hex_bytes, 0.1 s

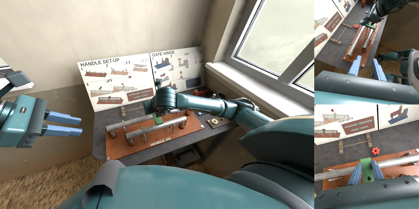R -16 387 360, -20 80 56, 94 -1 34, 30. L -233 264 177, 56 76 33, 50 1 -87, 33. Base. Head -20 45. Camera 529, 0 70 71, 100 0 0

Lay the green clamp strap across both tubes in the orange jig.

7EA802819800800800FFF800800800800800800B41800800800800800
